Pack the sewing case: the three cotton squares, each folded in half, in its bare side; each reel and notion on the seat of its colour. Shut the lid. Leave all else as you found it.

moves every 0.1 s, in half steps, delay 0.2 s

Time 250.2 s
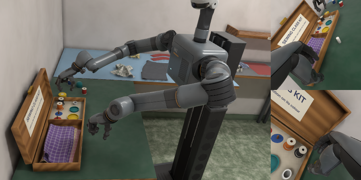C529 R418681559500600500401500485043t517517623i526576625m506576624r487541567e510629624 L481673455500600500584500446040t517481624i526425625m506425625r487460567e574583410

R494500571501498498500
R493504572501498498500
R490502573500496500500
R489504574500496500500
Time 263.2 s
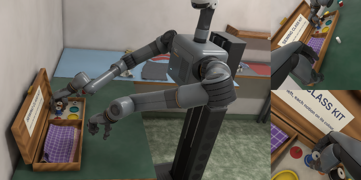C529 R416694521490599499401490488021t517527624i525564625m506564624r486542556e506642593 L481673454500600500584500446040t517481624i526425625m506425625r487460567e574583410

hold
Rt503512497i499494498m500495498
Rt501505499i500497499m500498499
R502500501t500499500i500501500m500501500
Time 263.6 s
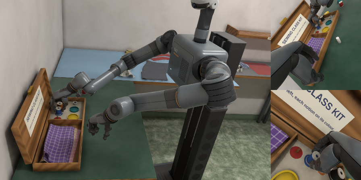C529 R416694521490599499401490488021t517527624i525564625m506564624r486542556e506642593 L481673454500600500584500446040t517481624i526425625m506425625r487460567e574583410

Ri500501500
Rt500498500i500502500m500502500
Rt500498500i500502500m500502500
Rt500496500i500504500m500504500
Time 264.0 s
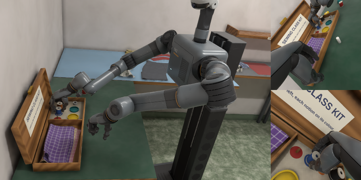C529 R417694521490599499401490488024t517525624i525566625m506565625r486542556e506642593 L481673454500600500584500446040t517481624i526425625m506425625r487460567e574583410

Rm500504500r500500501
Rt500499500i500503500r500499505
Rt500501500
Rr500499505
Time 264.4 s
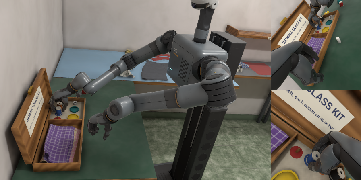C529 R417694521490599499401490488031t517521624i526569625m506569625r486542557e506642593 L481673454500600500584500446040t517481624i526425625m506425625r487460567e574583410

Rr500499505
Rr500499505
hold
Rr500500502
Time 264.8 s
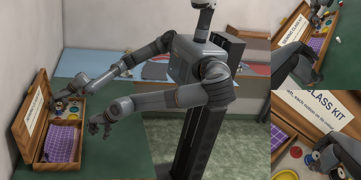C529 R417694521490599499401490488031t517523624i526570625m506570625r487541564e506642593 L481673454500600500584500446040t517481624i526425625m506425625r487460567e574583410

R500494500
R500486500
R500476500
R500472500
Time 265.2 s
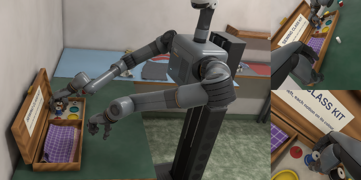C529 R417694521490599499401490488031t517523624i526570625m506570625r487540566e506642594 L481673454500600500584500446040t517481624i526425625m506425625r487460567e574583410

R502478501
hold
R500498500
hold
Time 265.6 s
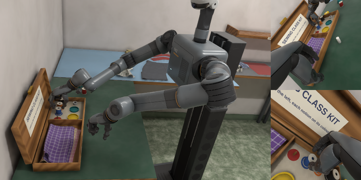C529 R417689521490599499401490488031t517523624i526570625m506570625r487540566e505641595 L481673454500600500584500446040t517481624i526425625m506425625r487460567e574583410

Rt500499500i500501500m500502500
R503494500t500498500i500503500m500503500
R504486501
R506480505
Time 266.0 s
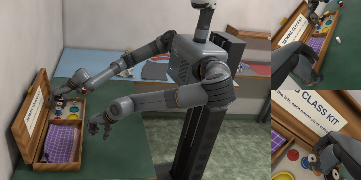C529 R417689521490599499401490488032t517522624i526571625m506571625r487540566e505641595 L481673454500600500584500446040t517481624i526425625m506425625r487460567e574583410

R508478506
R510480510t500496500i500503500m500504500
R514486515
R517490528500502500500m500503500
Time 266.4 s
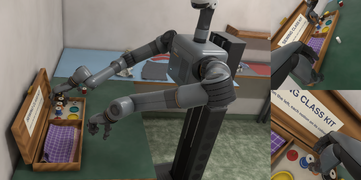C529 R418684522490599499401490488036t517521624i526573625m506573625r487540566e505640597 L481673454500600500584500446040t517481624i526425625m506425625r487460567e574583410

R517490540
R518490549500504500500
R519492554500506500500e517496550
R520494560500506500500
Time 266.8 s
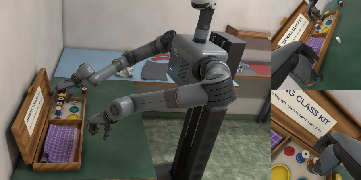C529 R422682529490599499401489490042t517517624i526576625m506577625r487540566e508641605 L481673454500600500584500446040t517481624i526425625m506425625r487460567e574583410

R520496563500506500500
R519496562500506500500
R517496560500506500500t500499500i500501500
R519500562501506498500
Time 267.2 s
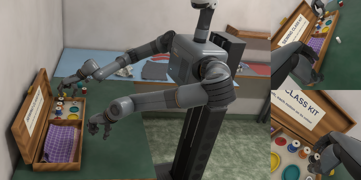C529 R426681542489599499401489494043t517517624i526576625m506577625r487540566e513640617 L481673454500600500584500446040t517481624i526425625m506425625r487460567e574583410

R519502564501506498500
R520504570500506500500e533484552
R519506574500508500500e536480555
R520506577500508500500
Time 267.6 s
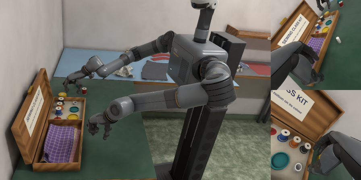C529 R430681556489599500401489499044t517517624i526577625m506577625r487540566e520638628 L481673454500600500584500446040t517481624i526425625m506425625r487460567e574583410

R520508577500508500500
R519510572500506500500
R516510565501506498500
R512510557501506498500
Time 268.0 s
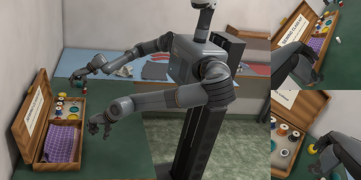C529 R434682573489599500401489505044t517517624i526577625m506577625r487540566e529634638 L481673454500600500584500446040t517481624i526425625m506425625r487460567e574583410

R511510546500506500500
R509512534
R507512528500504500500
R505514524
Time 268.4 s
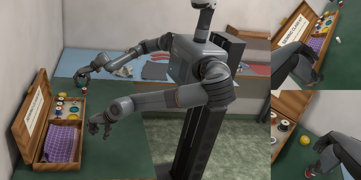C529 R437685584489599500401489509044t517517624i526577625m506577625r487540566e534631643 L481673454500600500584500446040t517481624i526425625m506425625r487460567e574583410

R504516521500504500500
R504516518
R504514515e506496505
R503512512502502501500e502494504
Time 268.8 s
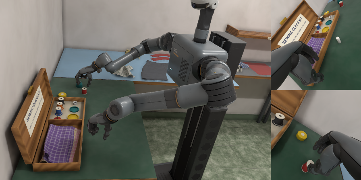C529 R438688589490599501401490511044t517517624i526577625m506577625r487540566e537631644 L481673454500600500584500446040t517481624i526425625m506425625r487460567e574583410

R502508507e502498501
hold
R502502501
hold
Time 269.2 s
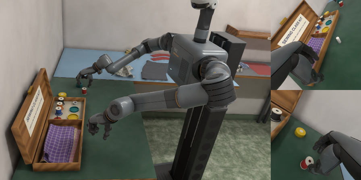C529 R438690591489599501401489512044t517517624i526577625m506577625r487540566e537631645 L481673454500600500584500446040t517481624i526425625m506425625r487460567e574583410

hold
R500504500
R500512500
R501520498500500497500
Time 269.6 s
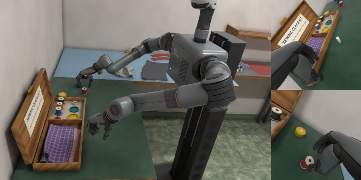C529 R438690591489599501401489512044t517517624i526577625m506577625r487540566e538631645 L481673454500600500584500446040t517481624i526425625m506425625r487460567e574583410

R501522498
R498520499
R500520500
R500520500
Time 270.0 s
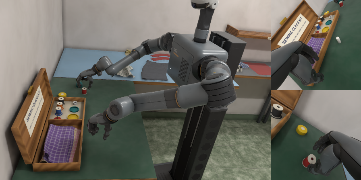C529 R438695591490600501401490512044t517517624i526577625m506577625r487540566e537633644 L481673454500600500584500446040t517481624i526425625m506425625r487460567e574583410

R502518501
R500514500
R500510500
hold
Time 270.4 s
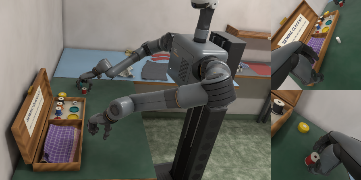C529 R438699591490600501401490512044t517517624i526577625m506577625r487540566e538635643 L481673454500600500584500446040t517481624i526425625m506425625r487460567e574583410

hold
hold
Rt500506500i499494500m500495500
hold
Ri499494500m500495500
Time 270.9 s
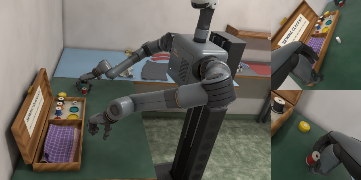C529 R438700591490600501401490512042t517517624i526576625m506576625r487540566e538636643 L481673454500600500584500446040t517481624i526425625m506425625r487460567e574583410

Rt500505500i499494500m500495500
Rt500504500i499494500m500495500
Rt500504500i499493500m500495500
Rt500505500i499493500m500495500
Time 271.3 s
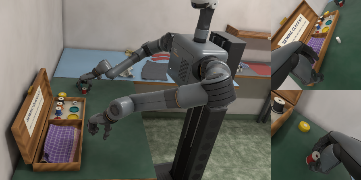C529 R438700591490600501401490512027t517524624i525567625m506569625r487540566e538636643 L481673454500600500584500446040t517481624i526425625m506425625r487460567e574583410

Rt500500499i500498500m500495500
Ri500499499m500495500
Rt500504499i500495498m500499499
Rt501510499i499493499m500499499r500500499
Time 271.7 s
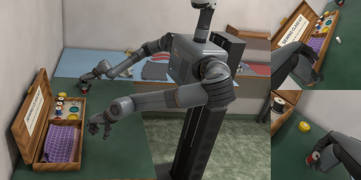C529 R438699591490600501401490512024t517524624i525564625m506564625r487540566e538636643 L481673454500600500584500446040t517481624i526425625m506425625r487460567e574583410

Rt501514498i499493499m500498499r500500497
Rm500497499
Ri499492498r500500497
Rm500495498r500500497
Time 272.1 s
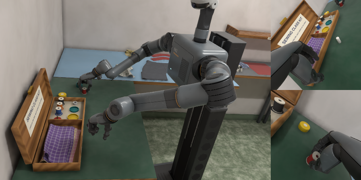C529 R438699591490600501401490512021t516526624i525563626m506564625r487541564e538636643 L481673454500600500584500446040t517481624i526425625m506425625r487460567e574583410

hold
Rr500500497
hold
Rr500501497
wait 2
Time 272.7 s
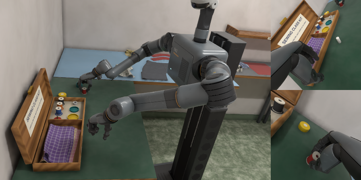C529 R438699591490600501401490512021t516526624i525563626m506564624r487541559e538636643 L481673454500600500584500446040t517481624i526425625m506425625r487460567e574583410

R500494500r500501498
R502486501
R502478501502502501500
R502472501
R501468498
